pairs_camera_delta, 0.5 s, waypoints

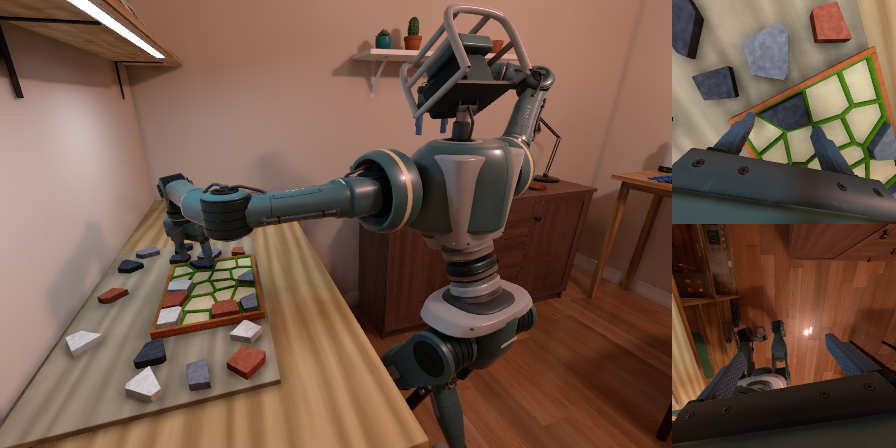R 333 -326 1139, 1 93 36, 85 -19 49, 110. L -384 94 897, 6 88 47, 93 12 -35, 78. Base. Camera 462, -1 -93 -36

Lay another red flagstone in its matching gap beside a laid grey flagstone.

L: position x=-63 y=+1 z=-51 rotation rx=-7.4 ry=+16.7 rz=+11.3 grip=-16 | base forward=+0 left=+0 turn_left=+0.0
